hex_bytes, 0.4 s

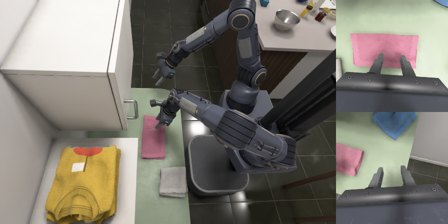R 6 799 687, -52 83 -21, -36 0 93, 43. L 23 834 441, -36 93 -6, 3 7 100, 42. Base. Camera 1735, 8 85 52, 100 -9 0

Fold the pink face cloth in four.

7DE90881885885B76D9BF866A809848CB78A7689EF800800800
